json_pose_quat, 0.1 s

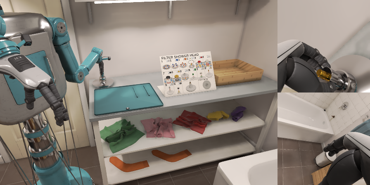R 524 -217 1229, 0 0 -100, 100 0 0, 96, tips 15 -12 123, 21 106 124, 4 106 125. L -58 665 912, -1 0 -100, 65 -76 -1, 26, tips 15 -28 124, 24 -69 125, 6 -70 125. Base. Camera 898 -427 1465, -43 77 -47, 88 48 -3
{"right": {"position": [0.524, -0.217, 1.229], "rotation": [0.001, -0.707, -0.707, 0.000], "gripper": 0.096, "thumb": [0.015, -0.012, 0.123], "index": [0.021, 0.106, 0.124], "middle": [0.004, 0.106, 0.125]}, "left": {"position": [-0.058, 0.665, 0.912], "rotation": [0.003, -0.938, -0.346, 0.004], "gripper": 0.026, "thumb": [0.015, -0.028, 0.124], "index": [0.024, -0.069, 0.125], "middle": [0.006, -0.070, 0.125]}, "base": [0.000, 0.000, 0.000]}

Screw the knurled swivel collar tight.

{"right": {"position": [0.524, -0.216, 1.229]}, "left": {"position": [-0.058, 0.665, 0.910], "rotation": [0.002, -0.993, -0.117, -0.001], "gripper": 0.011, "thumb": [0.017, -0.056, 0.114], "index": [0.023, -0.056, 0.121], "middle": [0.006, -0.057, 0.120]}}
